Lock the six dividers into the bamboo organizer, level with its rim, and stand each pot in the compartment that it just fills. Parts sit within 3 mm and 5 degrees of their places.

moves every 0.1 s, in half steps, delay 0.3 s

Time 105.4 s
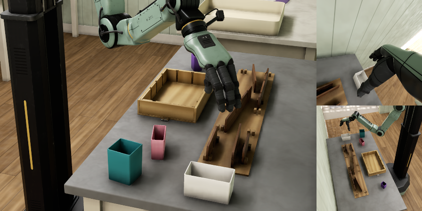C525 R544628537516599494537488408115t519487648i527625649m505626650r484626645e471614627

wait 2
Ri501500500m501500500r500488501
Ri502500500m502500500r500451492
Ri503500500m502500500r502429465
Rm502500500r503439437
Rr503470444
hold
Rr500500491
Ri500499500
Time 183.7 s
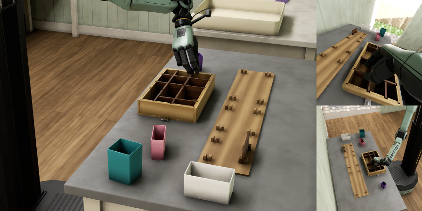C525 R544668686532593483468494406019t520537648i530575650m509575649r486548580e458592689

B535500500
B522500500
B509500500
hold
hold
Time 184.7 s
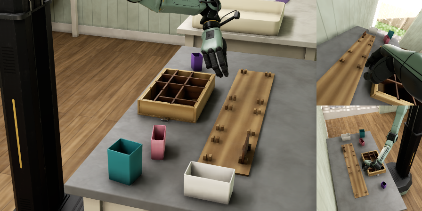C525 R565667682532593483468494406019t520537648i530575650m509575649r486548580e479592685

R501498490501496502500t500498500i500502499m500502500
R507498474503490505500t500496500i500504499m500504500
R514498452507480507500i500504500
R519496430510472508500
R521492412509464503500
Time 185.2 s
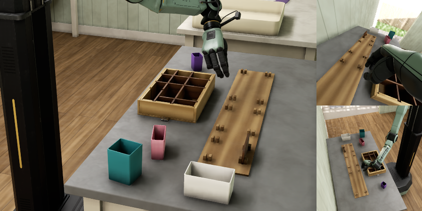C525 R566667679531594486471495404022t519536648i530576650m509577649r486548580e478593683

R523492399507460500500
R522492395501460497500
R523494396493462493500
R522496395487462487500
R519496397484464487500
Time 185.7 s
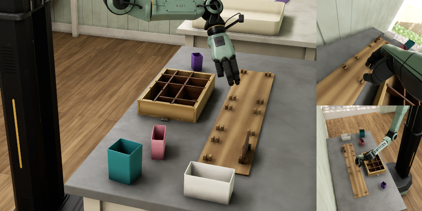C525 R572666656529596502504501400027t519534648i530579650m509579649r486548580e466600669

R514494398480466487500
R511494397476468489500
R508494395475468495500
R504496397475468502500
R501496406477470508500
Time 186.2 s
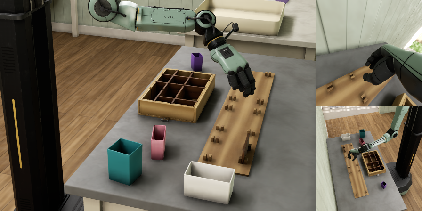C525 R577664627537593499537485408027t519534648i530579650m509579649r486549580e456603660

R498496413479472511500
R495496420480474518500
R493496423483476521500
R492496429484476523500
R489498428484476527500
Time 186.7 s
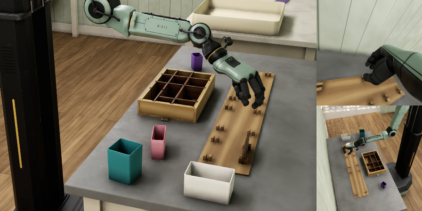C525 R577663602529595490564473428027t519534648i530579650m509579649r486549580e458602654

R487496425484476530500
R484498420485474531500
R479500413481470534500
R478502412480470532500
R483504423484474523500
